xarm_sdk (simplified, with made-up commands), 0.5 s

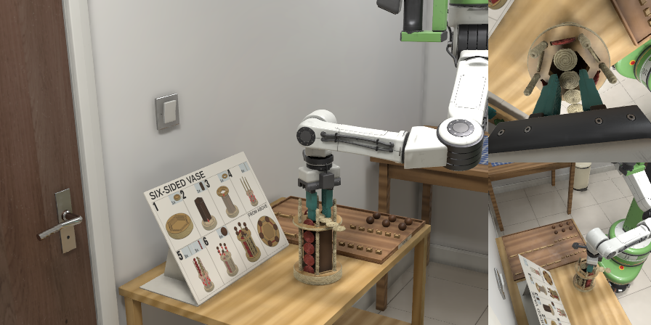R 628 321 175, 0 0 -100, -60 -80 0, 31. Base. Camera 29 1780 774, 47 -84 -28, -88 -48 -3
arm.set_servo_cartesian([628.0, 320.5, 175.4, -179.9, 0.2, -37.2])
arm.set_gripper_position(279)
base.move(0.0, 0.0, 0.0)

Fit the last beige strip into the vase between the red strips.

arm.set_servo_cartesian([627.9, 320.4, 169.0, -179.8, 0.1, -37.2])
arm.set_gripper_position(343)
base.move(0.0, 0.2, 0.0)
